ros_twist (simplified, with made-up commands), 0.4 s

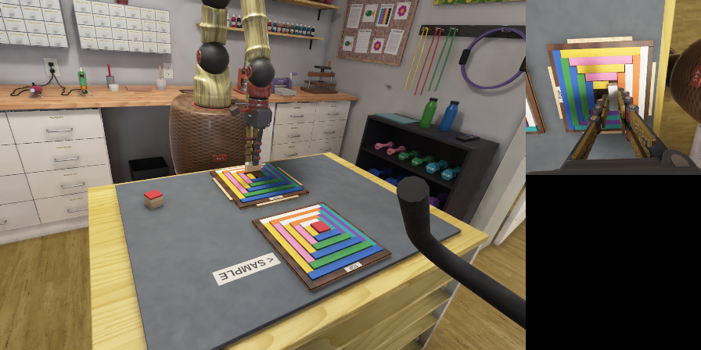R 433 67 958, 0 0 -100, -98 -17 0, 18. Base. Camera 1253 -233 1322, -83 34 -44, 34 94 9

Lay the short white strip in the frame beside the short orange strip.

twist: {linear: {x: -0.003, y: -0.004, z: 0.001}, angular: {x: 0.00, y: 0.00, z: 0.00}}
gripper: {position: 0.013}
cmd_vel: {linear: {x: 0.000, y: 0.000}, angular: {z: 0.000}}
